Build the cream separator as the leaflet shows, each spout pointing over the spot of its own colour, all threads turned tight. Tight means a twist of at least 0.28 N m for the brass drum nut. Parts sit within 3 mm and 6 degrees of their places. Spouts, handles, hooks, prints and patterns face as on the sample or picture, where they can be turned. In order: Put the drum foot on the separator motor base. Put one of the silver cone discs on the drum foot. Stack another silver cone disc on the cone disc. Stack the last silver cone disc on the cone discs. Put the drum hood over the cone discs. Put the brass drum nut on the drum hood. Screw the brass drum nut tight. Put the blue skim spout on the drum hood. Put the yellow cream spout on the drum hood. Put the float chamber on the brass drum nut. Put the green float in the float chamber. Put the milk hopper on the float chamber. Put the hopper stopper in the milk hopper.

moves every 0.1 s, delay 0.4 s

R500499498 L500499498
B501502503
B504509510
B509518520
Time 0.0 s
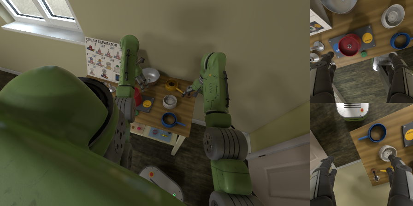C556 R558642351500600500421500561126t518426647i518574647m482574647r482426647e551595275 L470642383500600500579500439126t518574647i518426647m482426647r482574647e469600309

B513528530
B517537539
B519545547
B522551554
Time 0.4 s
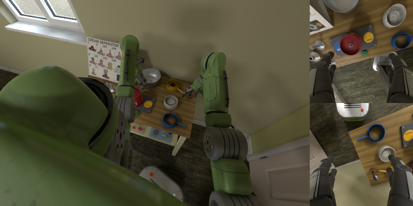C556 R557641352500600500421500561126t518426647i518574647m482574647r482426647e551594277 L470641384500600500579500439126t518574647i518426647m482426647r482574647e468600310

B523555559
B525558562
B525560564
B525560564
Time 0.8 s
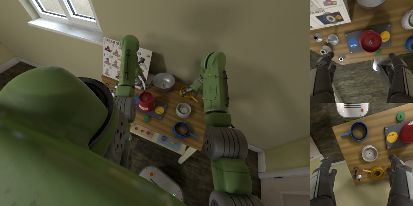C556 R557642351500600500421500561126t518426647i518574647m482574647r482426647e553594272 L470642384500600500579500439126t518574647i518426647m482426647r482574647e470600307

B524558563
B523554559
B521550554
B519544546
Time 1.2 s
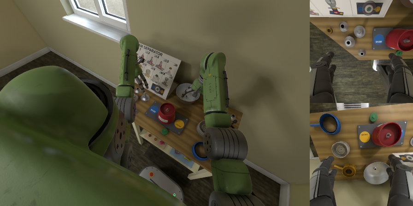C556 R557642351500600500421500561126t518426647i518574647m482574647r482426647e553594271 L470642383500600500579500439126t518574647i518426647m482426647r482574647e471600306

B516536538
B512527530
B508518520
B504509510
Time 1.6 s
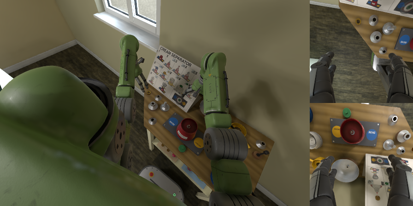C556 R558642350500600499421501561126t518426647i518574647m482574647r482426647e554594271 L470642383500600500579500439126t518574647i518426647m482426647r482574647e471600305

hold
hold
hold
hold
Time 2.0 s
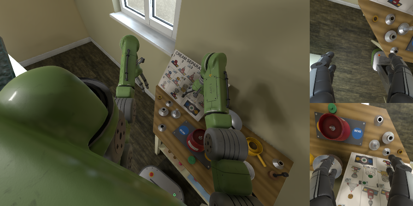C556 R558642350500600499421501561126t518426647i518574647m482574647r482426647e553594273 L471642382500600500579500439126t518574647i518426647m482426647r482574647e470600307

hold
hold
hold
hold
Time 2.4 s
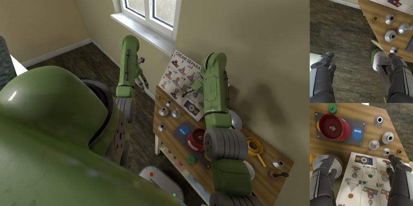C556 R558641351500600500421500561126t518426647i518574647m482574647r482426647e551595276 L470641384500600500579500439126t518574647i518426647m482426647r482574647e468600309

hold
R512502491501502500500t500504500i500496500m500496500r500504500 L510503495500508500500t500495500i500505500m500505500r500495500
R524506485502504499500t500510500i500490500m500490500r500510500 L519509494500516500500t500490500i500510500m500510500r500490500
R536510478502506498500t500512500i500488500m500488500r500511500 L524513493500520500500t500488500i500512500m500512500r500488500
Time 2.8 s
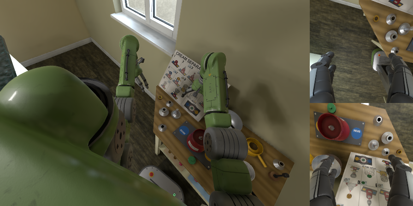C556 R558642351500600500421500561126t518426647i518574647m482574647r482426647e552594275 L470642383500600500579500439126t518574647i518426647m482426647r482574647e469600308

R544511474502507498500t500510500i500489500m500489500r500511500 L525512492500520500500t500490500i500511500m500511500r500489500
R548512471502508498500t500507500i500489500m500489500r500511500 L525511492500520500500t500493500i500511500m500511500r500489500
R548512471503508497500t500505500i500489500m500489500r500511500 L524511492500520500500t500495500i500511500m500511500r500489500
R547512471503509497500t500505500i500489500m500489500r500511500 L524512492500521500500t500495500i500511500m500511500r500489500
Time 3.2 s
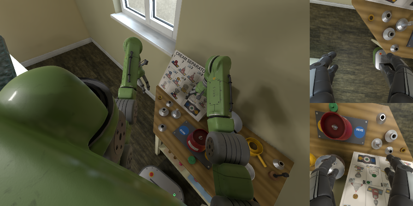C556 R564643348501600502423500564117t518433647i518567647m482567647r482433647e553597273 L475644382500600500570500428117t518567647i518433647m482433647r482567647e470601308

R548513472502509497500t500506500i500489500m500489500r500511500 L524512493500521499500t500494500i500511500m500511500r500489500
R548512472502508497500t500507500i500489500m500489500r500511500 L524511493500520499500t500493500i500511500m500511500r500489500
R548513472502508496500t500508500i500489500m500489500r500511500e508507490 L524511493501520500500t500492500i500511500m500511500r500489500e508514498
R548513471502508496500t500509500i500489500m500489500r500511500e513509482 L524512492501520500500t500491500i500512500m500512500r500488500e505510499
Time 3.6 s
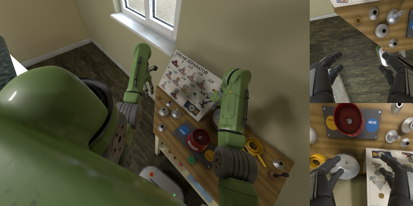C556 R583648337504600505430499572094t518443647i518553647m482553647r482447647e559605263 L485649380499600500547500412094t518557647i518447647m482447647r482553647e473606306

R548513471502508497500t500509500i500488500m500488500r500512500 L524512492500520500500t500491500i500512500m500512500r500488500
R547512471502508497500t500509500i500494500m500494500r500510500 L524511493500520500500t500491500i500512500m500512500r500488500
R548512472502509496500t500509500i500494500m500494500r500506500 L524511493500520500500t500491500i500511500m500511500r500489500
R547512472502509496500t500512500r500504500 L524512493500520499500t500488500i500506500m500506500r500494500
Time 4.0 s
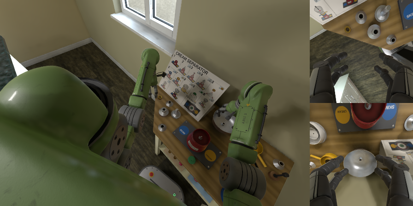C556 R603653326509599507440500580073t518451647i518540647m482540647r482459647e565610254 L495654377499600500519500402073t518548647i518460647m482460647r482540647e476610305

R547513472502508496500t500504499i500492498m500492498r500508498 L524512493500520499500t500488500i500505500m500505500r500495500
R547513472502508496500t500515496i500475492m500475492r500524492 L524512493500521500500t500494500
R548512472501508496500t500503500i500499500m500499500r500499500 L524511493500521500500t500492497i500515495m500515495r500485495
R547512472501508496500i500506502m500506502 L524511493500520500500t500497500i500501500m500501500r500499500
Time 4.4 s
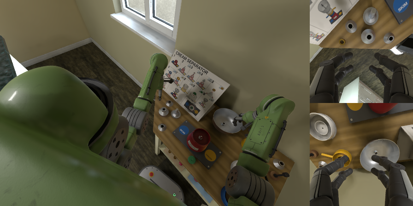C556 R620658316513599509448499585055t518461647i518532647m482532647r482469647e570614248 L503658375499600500494500400051t518539647i518472647m482472647r482528647e479613304

R547512472501508496500 L524512492500520499500t500493499i500507498m500507498r500493498
R547513472502509496500i500506501m500506501r500494501 L523512493500520499500t500499501i500493502m500493502r500507502
R547512473502508496500 L523512493500520499500i500495501m500495501r500505501
R547513473501508496500 L523511493500520500500
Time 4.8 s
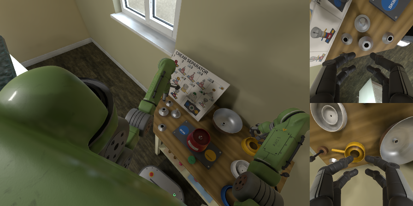C556 R640663305519598509458500591026t518474645i518516643m482516643r482484643e576617244 L513663373499600500465500406033t518527646i518478646m482478646r482522646e482616304

R547513473501508495500e522493496 L523511493500520500500
R544519474501508496500 L523512493501520500500
R540525476501508496500 L523513493500520499500
R537528478501507496500 L518515495500516499500
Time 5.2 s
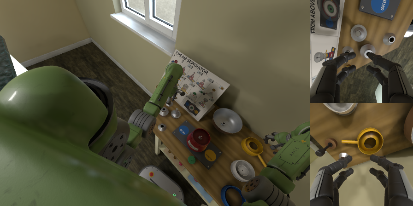C556 R659669294524597509469499595042t518471647i518529647m482529647r482471647e584618241 L523669370500600500440500420028t518523646i518479646m482479646r482521646e486618304

R533527481501506496500 L512516496500512499500
R522524486500504497500 L506511497
R511520492
R503512497 L499499500500500500500
